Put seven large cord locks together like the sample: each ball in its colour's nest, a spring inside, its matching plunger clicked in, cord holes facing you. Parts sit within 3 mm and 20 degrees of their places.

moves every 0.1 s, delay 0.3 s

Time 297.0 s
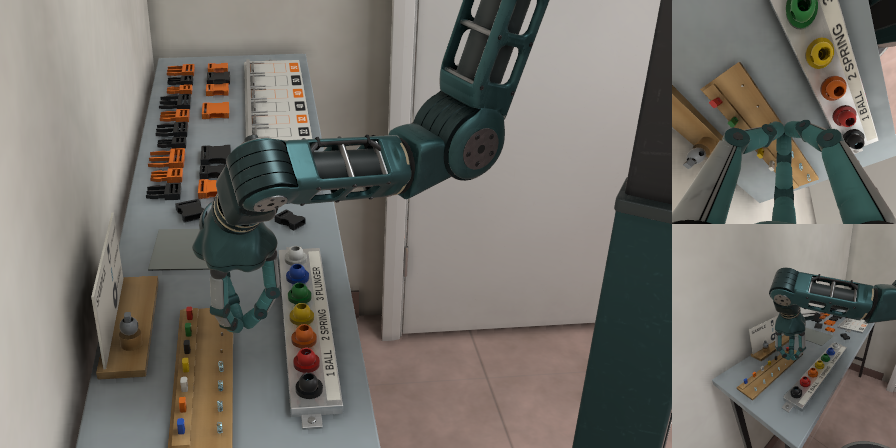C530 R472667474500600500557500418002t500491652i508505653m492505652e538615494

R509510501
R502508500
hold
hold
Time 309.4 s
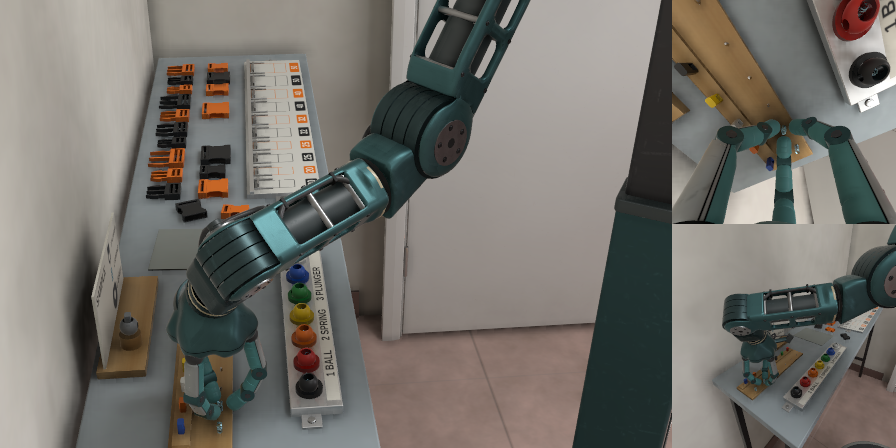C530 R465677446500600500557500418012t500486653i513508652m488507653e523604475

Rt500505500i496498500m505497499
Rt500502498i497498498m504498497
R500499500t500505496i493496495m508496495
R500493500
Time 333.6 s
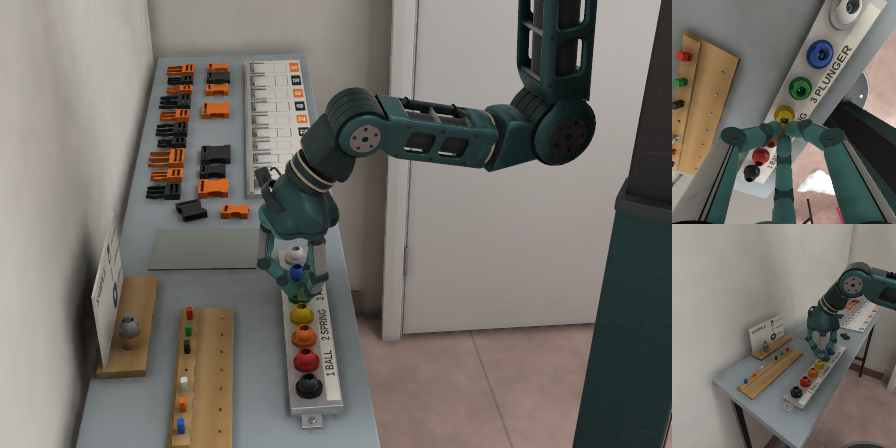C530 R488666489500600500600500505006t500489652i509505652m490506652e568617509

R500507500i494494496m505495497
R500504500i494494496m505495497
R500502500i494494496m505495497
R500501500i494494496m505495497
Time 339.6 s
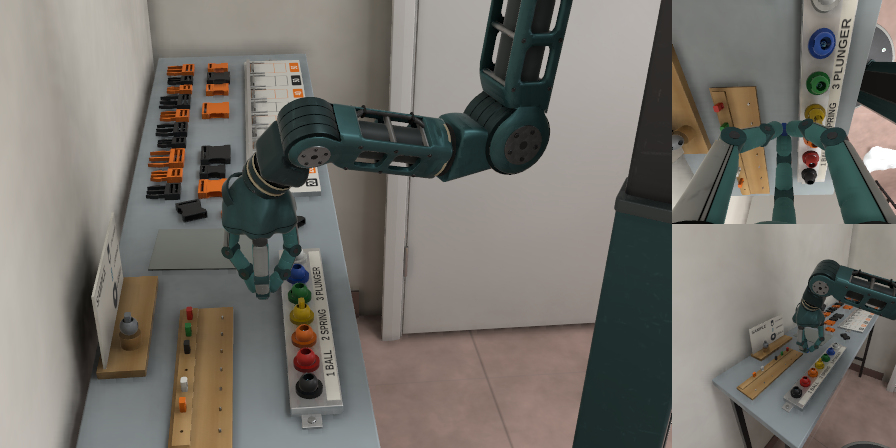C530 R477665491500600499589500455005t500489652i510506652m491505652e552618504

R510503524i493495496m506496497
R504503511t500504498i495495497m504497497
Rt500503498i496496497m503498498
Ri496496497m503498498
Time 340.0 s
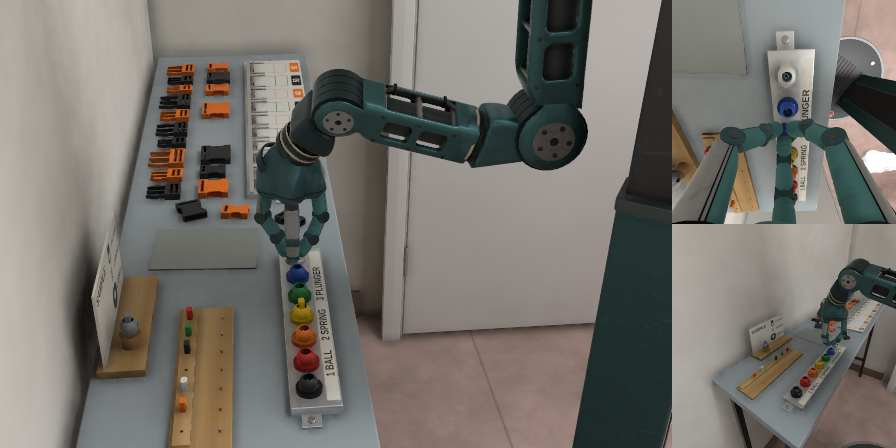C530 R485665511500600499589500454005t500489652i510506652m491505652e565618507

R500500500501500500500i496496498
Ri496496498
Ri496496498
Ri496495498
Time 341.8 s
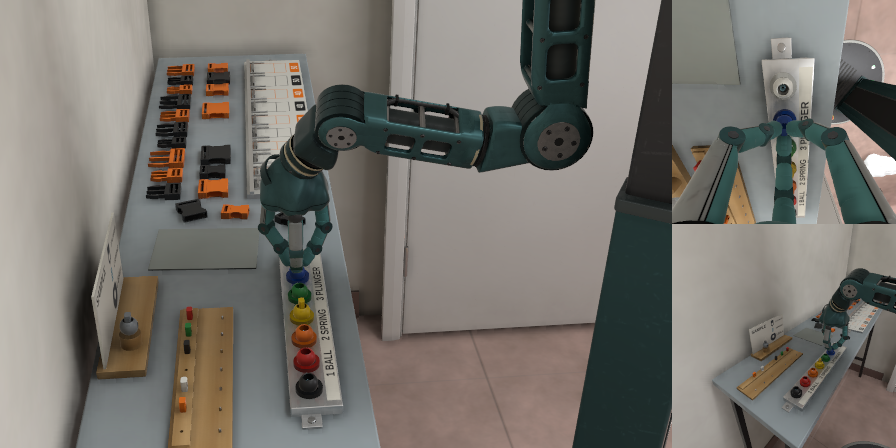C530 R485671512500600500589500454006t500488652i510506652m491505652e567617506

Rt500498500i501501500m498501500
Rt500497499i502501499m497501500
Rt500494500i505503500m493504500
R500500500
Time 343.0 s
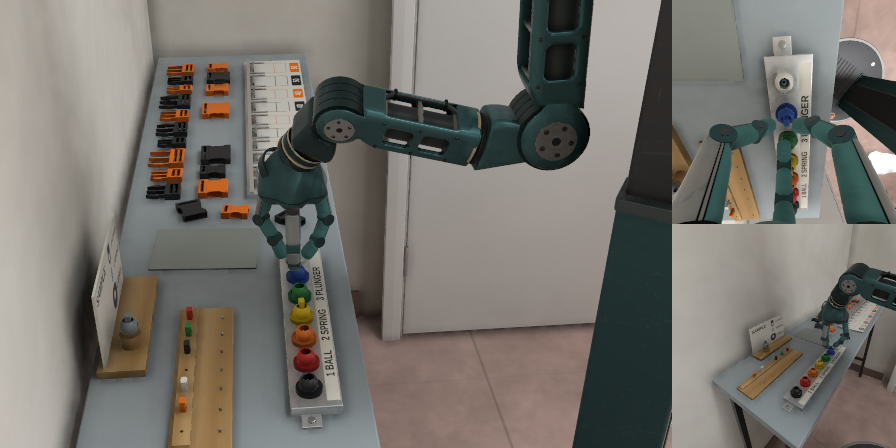C530 R484667510500600500588500452023t500480652i517510652m483510652e565618507

R475500445
R475499445
R475499445499499500500
R475500445
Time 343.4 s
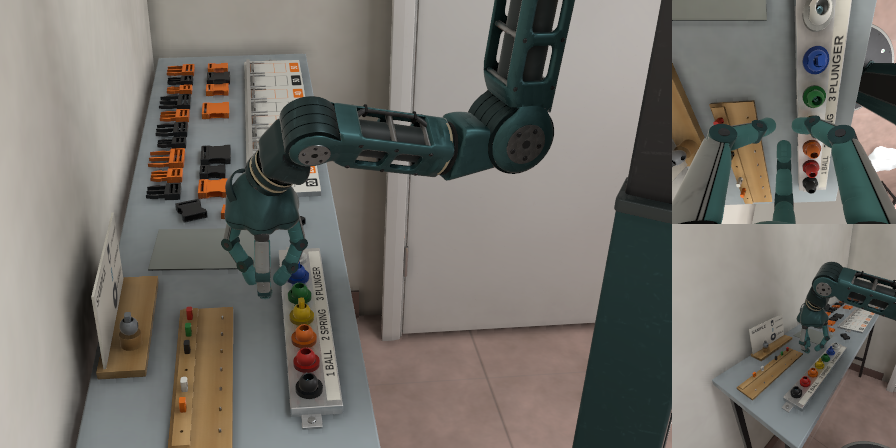C530 R475666490500600501588500452024t500480652i517510652m482510652e552618504

R475500446
R476502449
R479504454
R486508467
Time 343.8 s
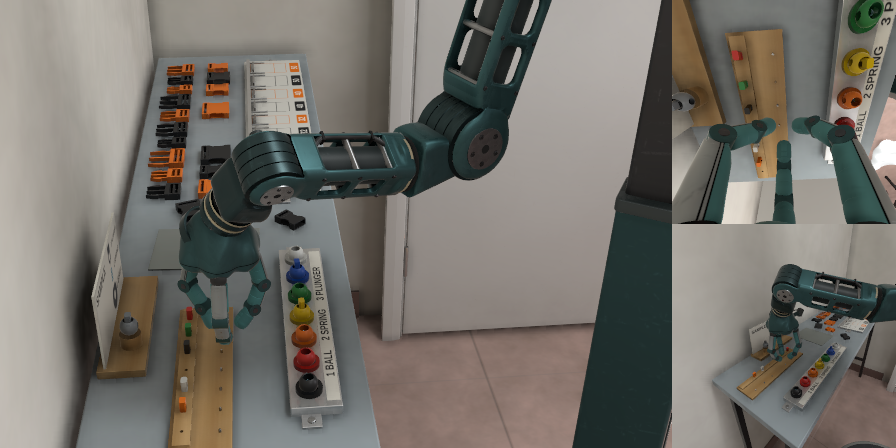C530 R464666466500600500588500453024t500480652i517510652m482510652e535614492

R492511482
R497508494500499500500
R499503499
hold
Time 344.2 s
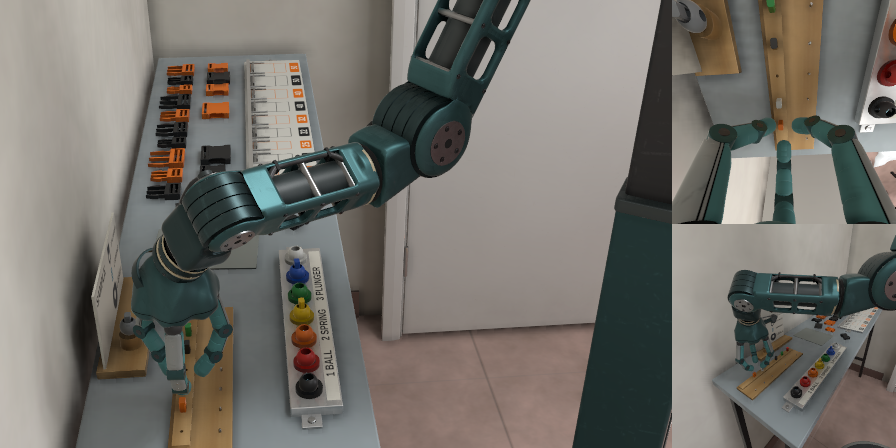C530 R455668447500600500588500453024t500480652i517510652m482510652e523606479

hold
R500508500t500502500i498499500m501499500
R500515500t500507500i496498500m506496500
R500512500t500504500i496497500m508495500
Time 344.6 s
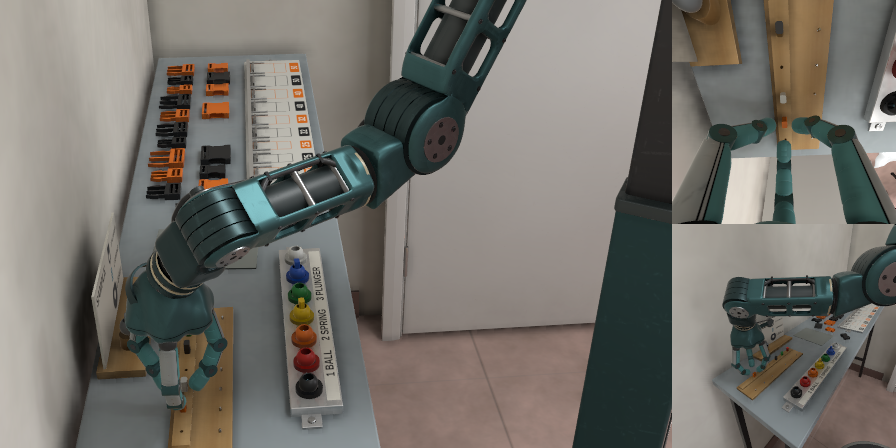C530 R454670445500600500589500454024t500480652i517510652m482510652e521604477

R500505500t500504500i496497500m504498500
Rt500504500i495497500m504498500
Rt500502499i497498498m502499498
Rt500505498i493496496m508496497
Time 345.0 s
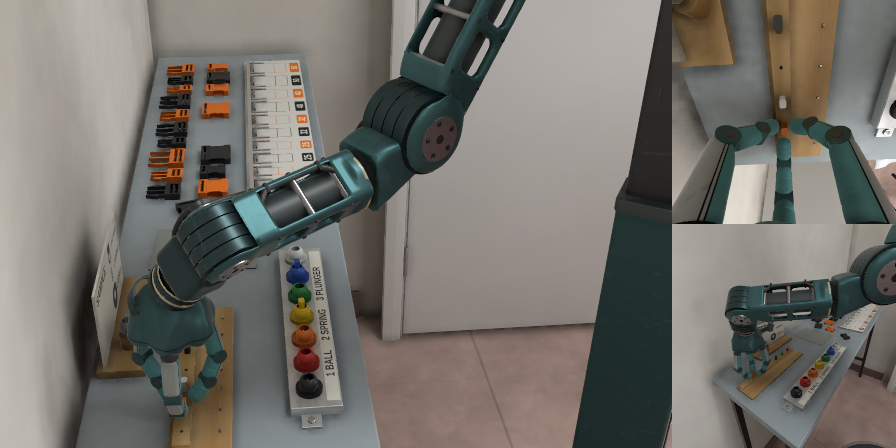C530 R454675445500600500589500454015t500485652i514508653m487508652e520604477

Rt500506497i492496495m508495496
Ri493496497m507496497
R500499501
R501493501t500503499i496498499m503498499
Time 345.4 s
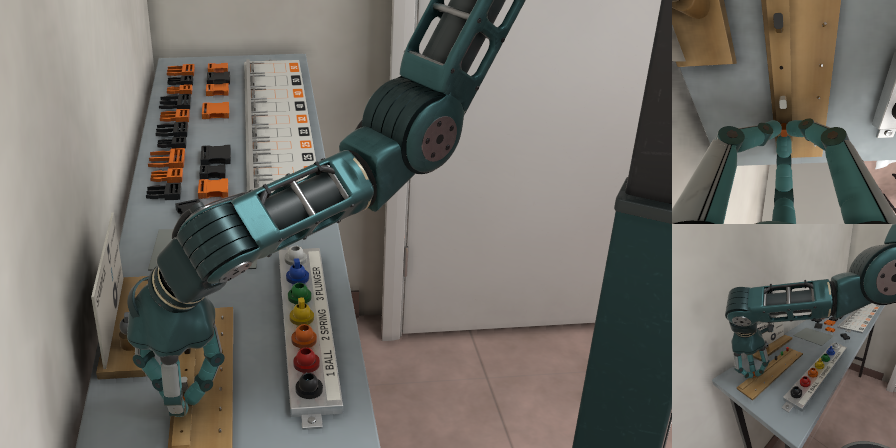C530 R454675445500600500589500454007t500487652i510506652m490506651e520604476

R502486502i496497498
R510480509m503498498
R520477519
R532484530
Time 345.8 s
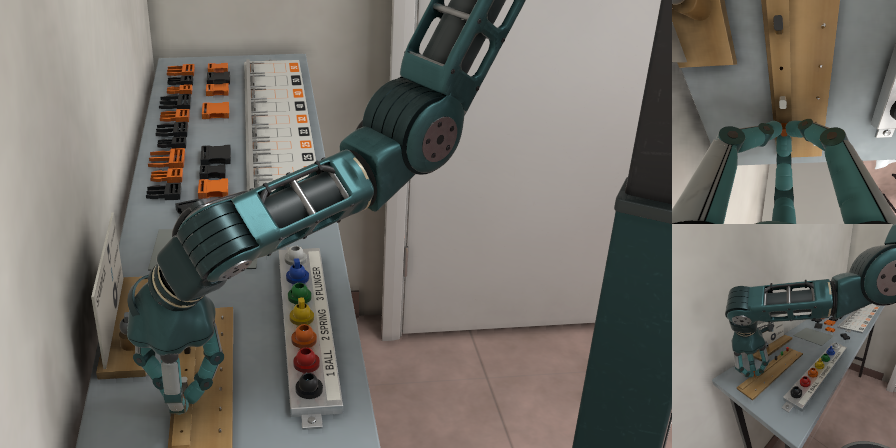C530 R454674445500600500589500453006t500488652i510506652m491505652e521604477

R540493537t500505498i495496497m505497498
R544498541i494496496m506496497
R544500541t500505497i494495496
R542501539i494496496
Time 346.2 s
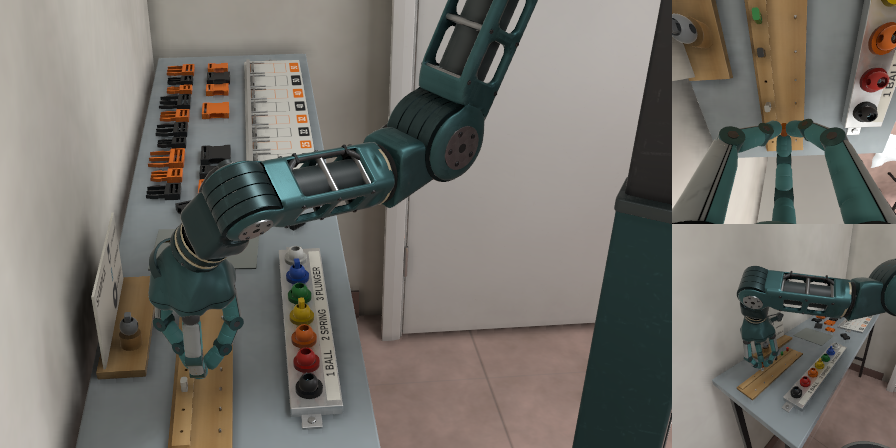C530 R462666452500600500589500454006t500488652i510506652m491505651e530610484

R538501535i494496497
R527502525t500505498i494496497
R516504515
R507503507
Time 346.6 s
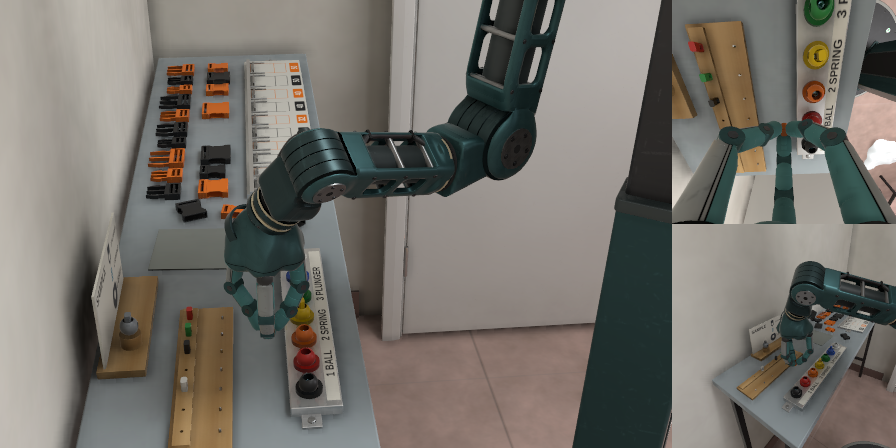C530 R481665469500600500589500454006t500488651i510506652m491505652e549617500

Rt500503499i497497498m503498498
Ri497497498m503498498
Ri497496498
R500501500i497496498
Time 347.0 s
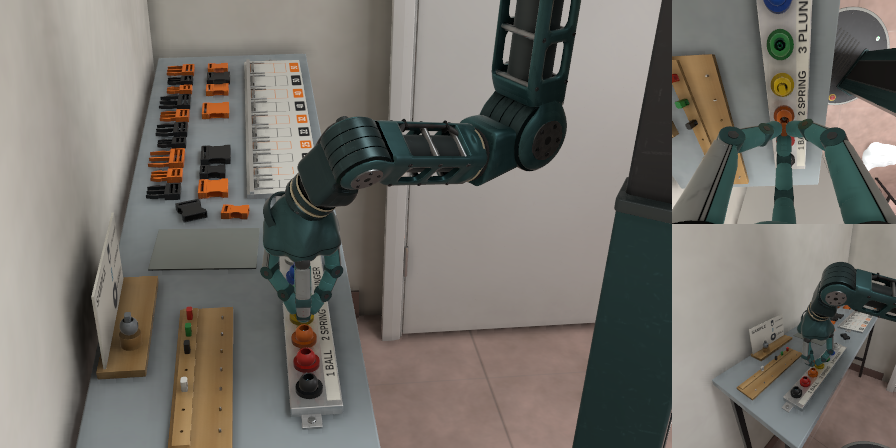C530 R489666477500600500589500454006t500488652i510506652m491505652e558618506

R500505499i497496498
R500508498i497496498
R500509499t500504498i497496498
R500509500i497496498
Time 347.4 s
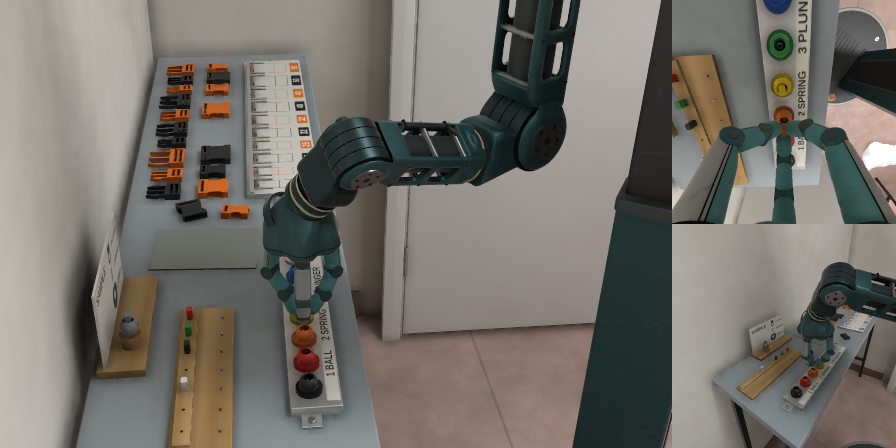C530 R489666477500600500589500454006t500488652i510506652m491505651e558618506

R500507500i497496498
R500504500i497496498
R500502500i497496498
Ri497496498
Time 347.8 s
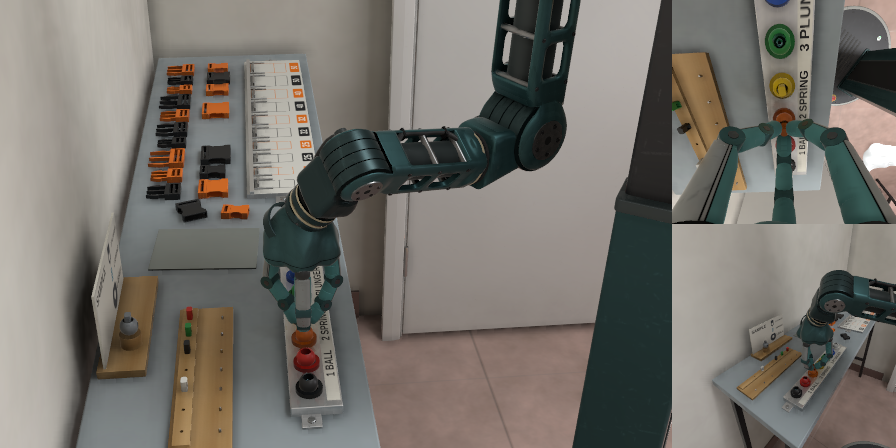C530 R489670477500600500589500454006t500488652i510506652m491505651e558618506

Ri497496498
Ri497496498m503498498
Rt500503499i498497499m502498499
R500500500500501500500t500501500i499499500m501499500
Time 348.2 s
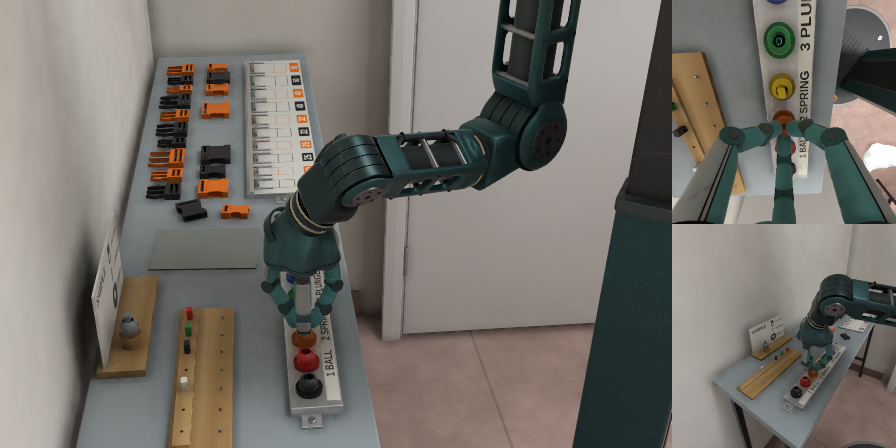C530 R489671477500600500589500454006t500488652i510506652m491505651e558618506

R500500500500502500500t500499500i501500500m499500500
Rt500499500i501501500
Rt500498500i502501500m498501500
Rt500497500i502501500m498501500
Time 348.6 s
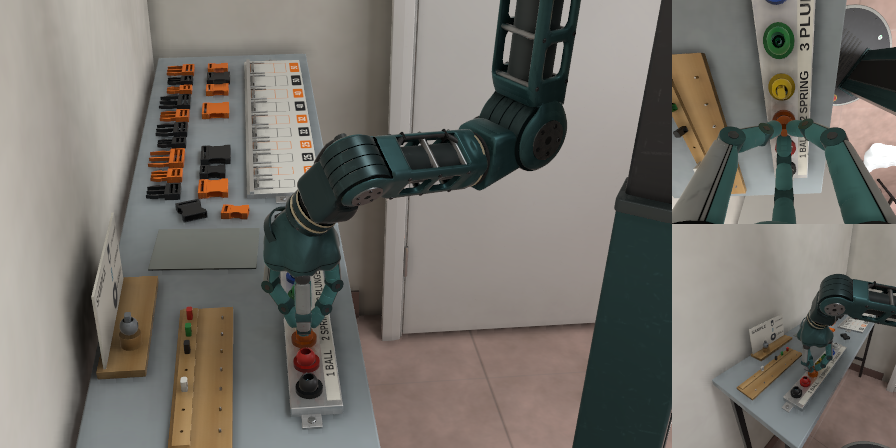C530 R489671477500600500588500453007t500488652i511506652m490505652e558618506

Rt500494500i505503500m494503500
Ri505503500m494503500
R500499500m495503501
R499493499t500498500
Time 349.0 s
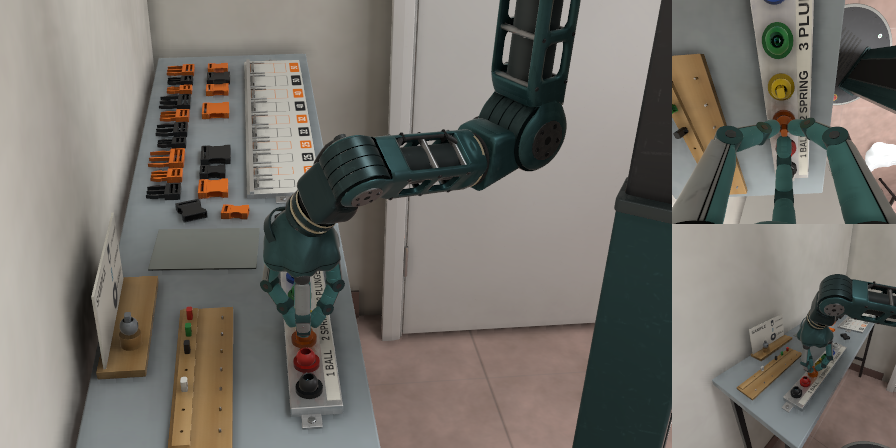C530 R489671477500600500588500452012t500485652i513507652m489507652e558618506

R495487497
R481488488
R466492478
R453496470
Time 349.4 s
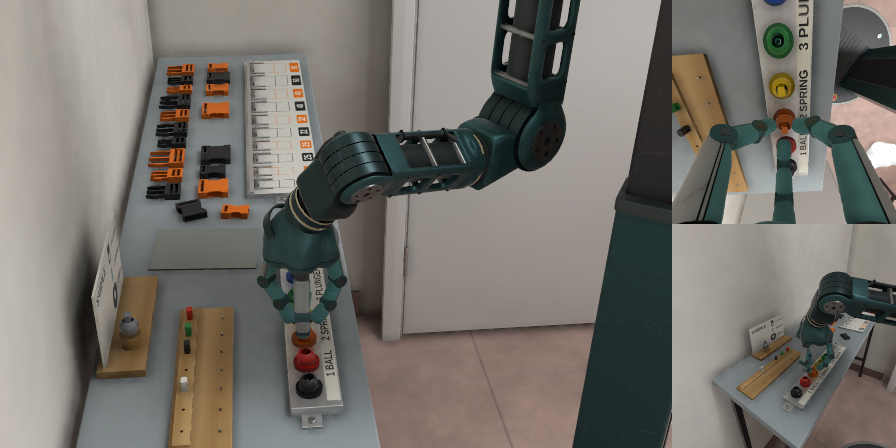C530 R489669476500600500588500452023t500480652i517510652m483510652e558618506

R446499466500499500500
R446502465
R451503468
R465507478
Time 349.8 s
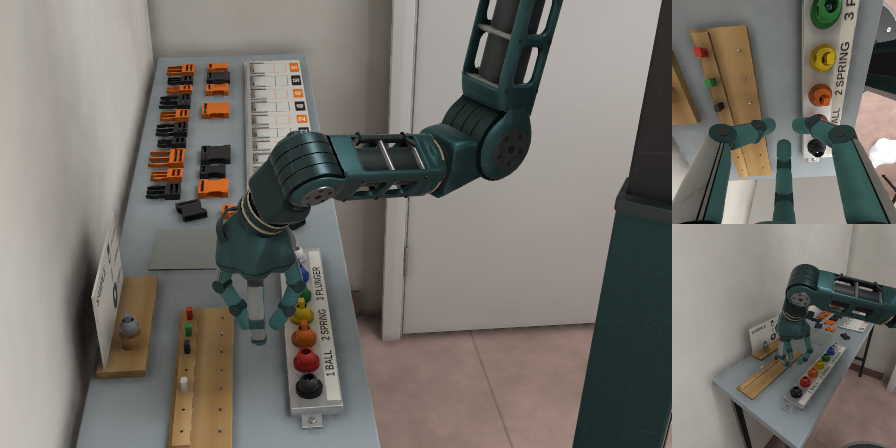C530 R473666466500600500588500452023t500480652i517510652m483510652e545617497

R479511488
R492509495499499501500
hold
hold
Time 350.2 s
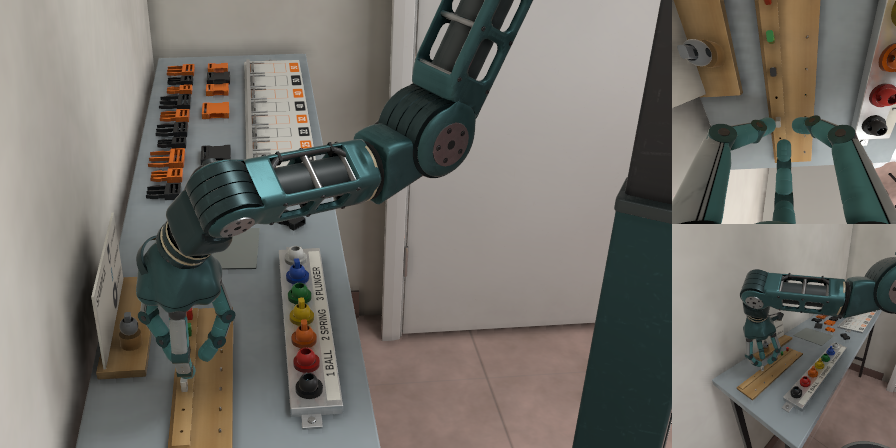C530 R455669455501600501588500453023t500480652i517510652m483510653e525608484

hold
R500509500t500502500i498499500m502499500
R500516500t500508500i496498500m504497500
R500513500t500505500i496498500
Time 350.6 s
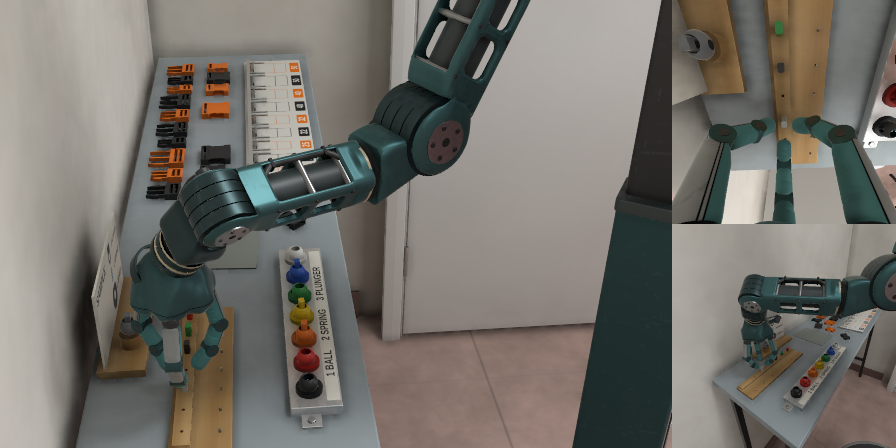C530 R454670454500600500589500454023t500480652i517510652m483510653e524607483

Rt500504500i496497500m505497500
Rt500504500i496497500m504497500
Rt500501500i498499499m502499499
Rt500505498i494497497m506497497
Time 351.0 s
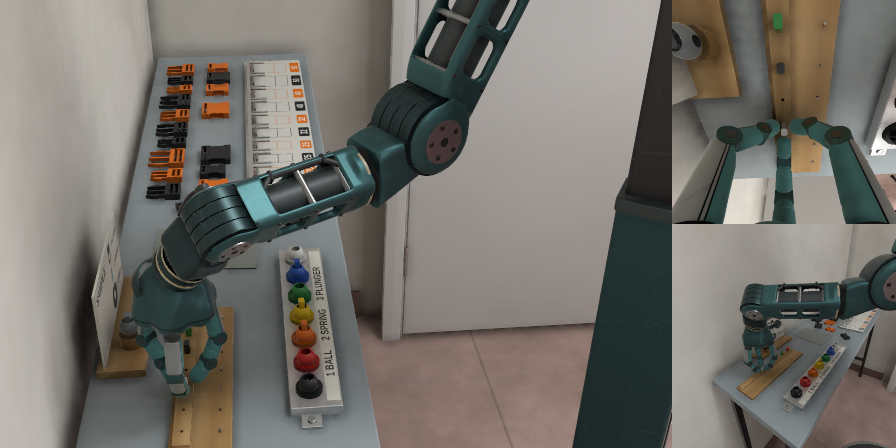C530 R453675454500600500589500454014t500485652i514508653m487508653e523607483

Rt500507497i491495495m509495495
hold
R500499500t500505498m506496497
R500493501
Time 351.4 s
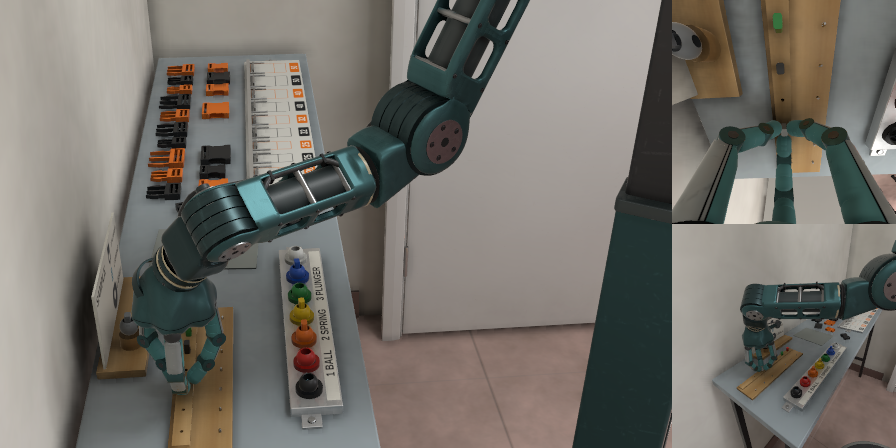C530 R453675454500600500589500454007t500488652i511506652m491505652e523607483

R501485504t500504498i494496497m504497498
R506478515500501500500
R513477529
R520485543t500505498m505497497
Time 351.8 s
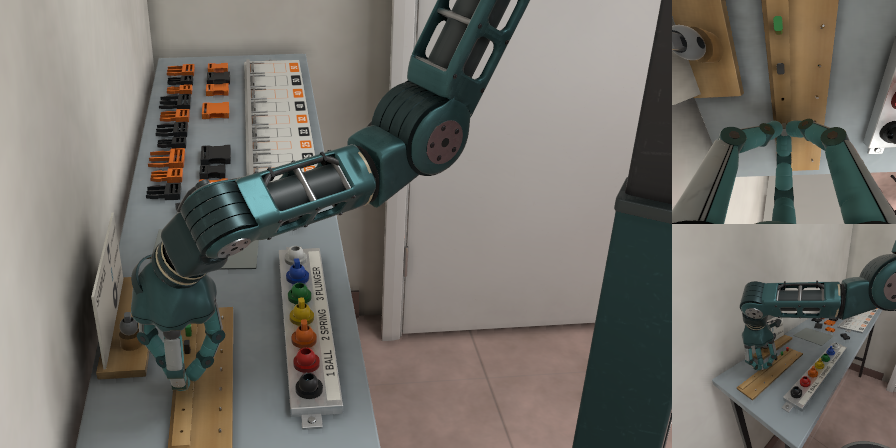C530 R453673454500600500589500454005t500489652i510506652m491505651e523607483

R523494553t500505497i493496496m506496496
R525499557
R525500557m506497497
R524500557
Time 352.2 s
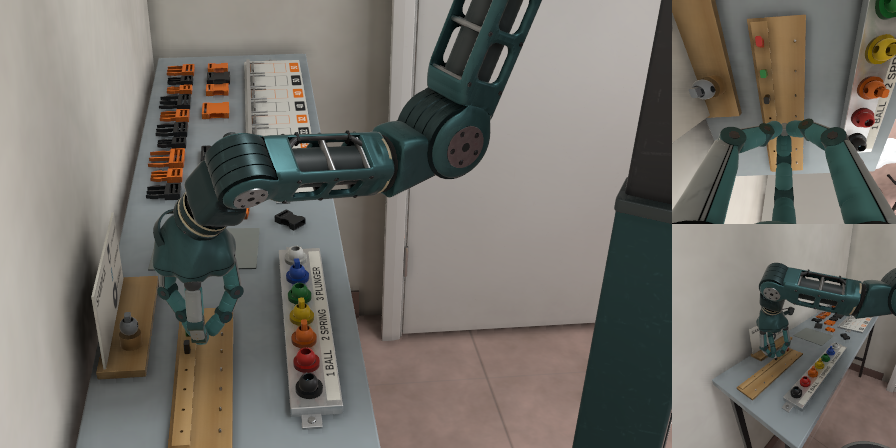C530 R460665468500600500588500453006t500489652i510506652m491505652e531612490

R524501557501501500500
R525501556t500505498i494496497m505497497
R525500556i493495497m506497497
R524500554
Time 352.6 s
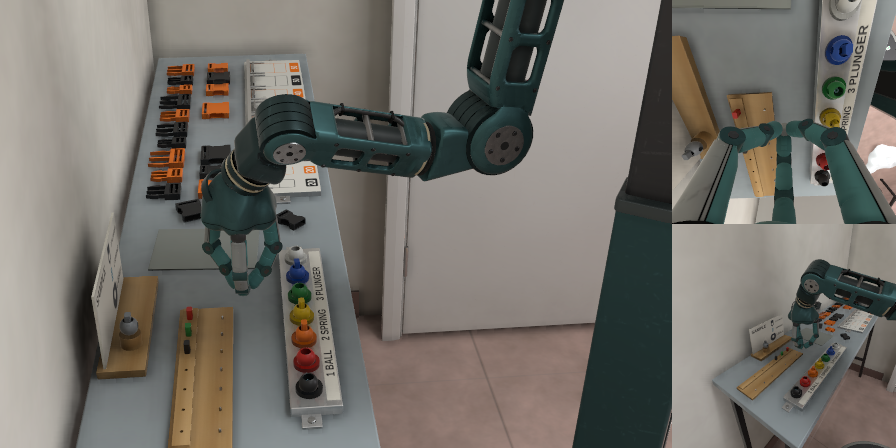C530 R470665493500600499588500453005t500489651i510506652m491505651e547617502

R521501549i493495496
R515502535i493495496
R509503522
R504503510
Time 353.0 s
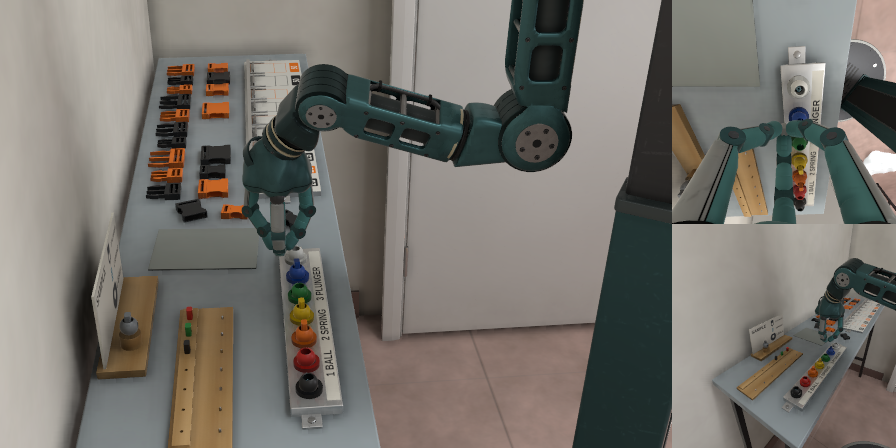C530 R481665516500600499588500452005t500488652i510506652m491505651e561618506

hold
hold
hold
R500504500
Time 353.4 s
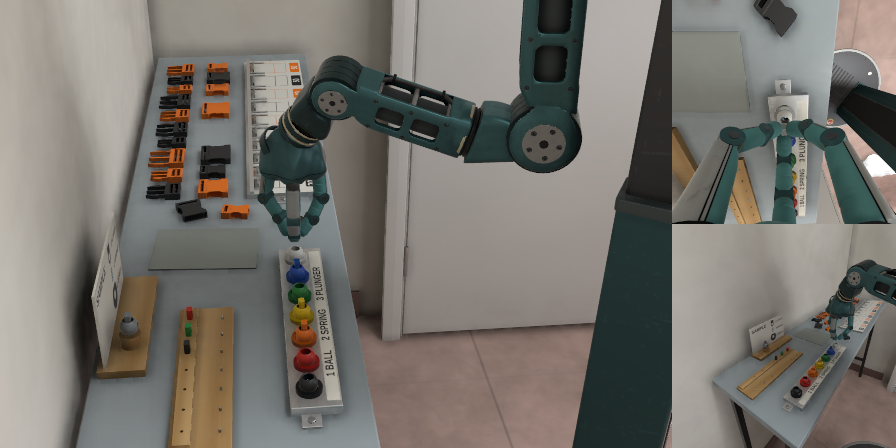C530 R484666525500600500588500452005t500488652i510506652m491505651e565618505

R501508499
R501510499
R500509500
R500507500i494495496
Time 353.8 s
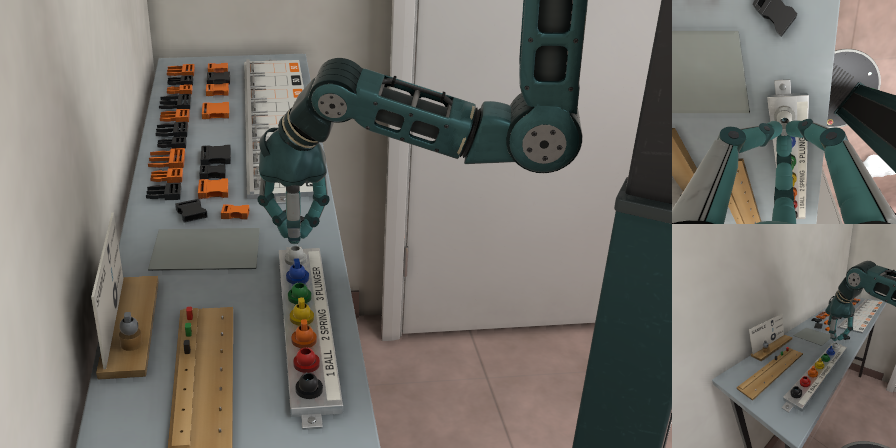C530 R484667525500600500588500452005t500488652i510506652m491505651e565618505

R500504500i494495496m505497497
Ri494495496
R500503500t500506497i494495496m504497498
Rt500505498i495495497m503498499
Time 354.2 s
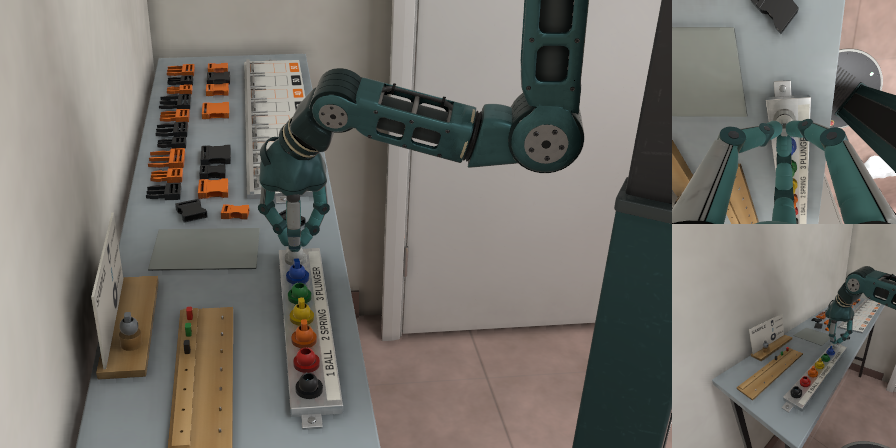C530 R484670524499600500588501452005t500488652i510506652m492505651e565618505

Rt500504498i496496497m501499499
Ri496496497m502498499
Ri496496497
Ri495495497
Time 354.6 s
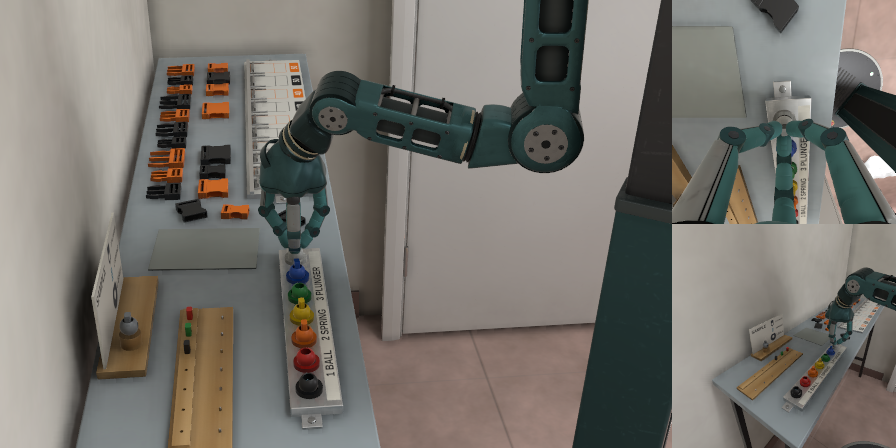C530 R484671524500600500588500452005t500489652i510506652m492505651e565618505

R500500500500501500500t500503499i497497498m502498499
R500500500500502500500t500501500i499499500m501500500
R500500500500502500500t500499500i501500500m499500500
Rt500499500i501501500m499501500
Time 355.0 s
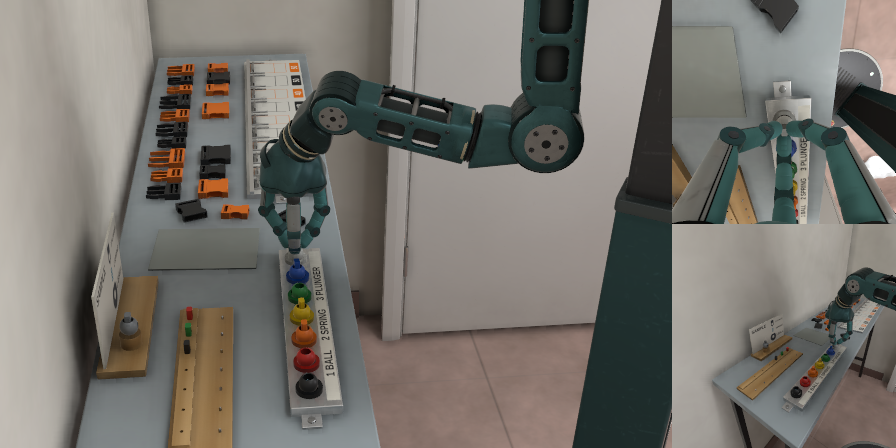C530 R484671524500600500588500452006t500489652i510506651m491505651e565618505

Rt500498500i502501500m498501500
Rt500497500i502501500m497502500
Rt500494500i505503500m494504500
Rm494504500
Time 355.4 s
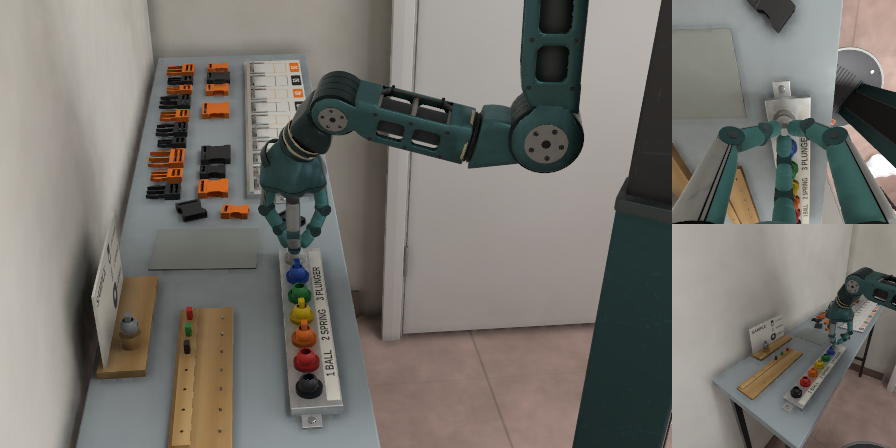C530 R484671524500600500587500450009t500487652i512507652m490506652e565618505

R500498500t500496500
R500493499m497502501
R498488496
R490489485500501500500
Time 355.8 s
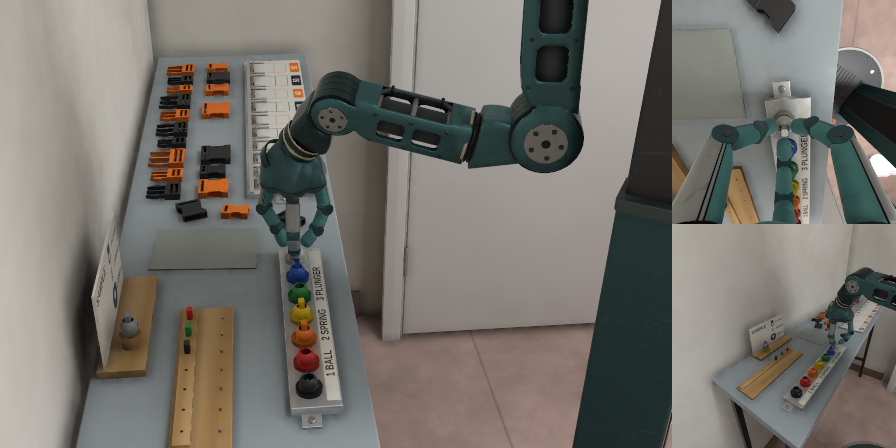C530 R484671524500600500587500450020t500481652i516509652m485509651e565618505

R482492472
R474496459500501499500
R470499452500502499500
R468500448499502500500
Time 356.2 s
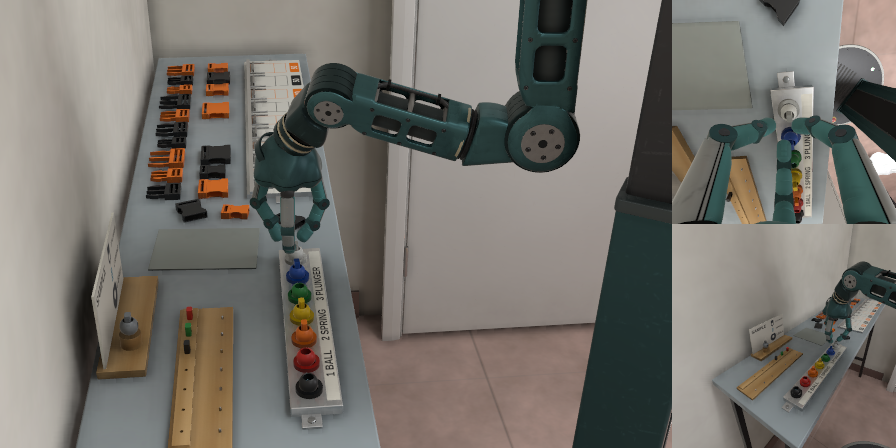C530 R482667520499600500586501449023t500480652i517510652m483510652e563618505

R468500448499502500500
R468500448500502500500
R468500449500502500500
R470502452
